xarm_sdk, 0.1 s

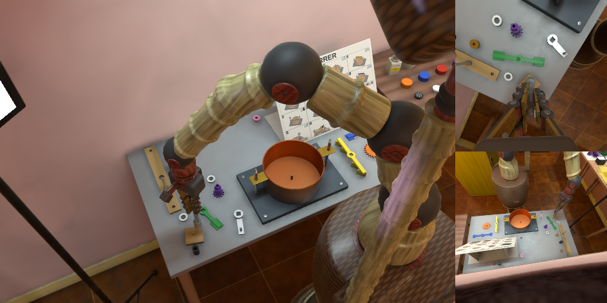R 474 332 961, 0 0 -100, -95 -30 0, 9. Camera -149 565 2067, 52 -31 -79, -59 -81 -7
arm.set_servo_cartesian([473.9, 331.6, 961.3, 179.8, 0.2, -72.5])
arm.set_gripper_position(57)

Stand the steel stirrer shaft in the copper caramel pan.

arm.set_servo_cartesian([471.2, 298.1, 997.6, 179.8, 0.1, -72.5])
arm.set_gripper_position(36)
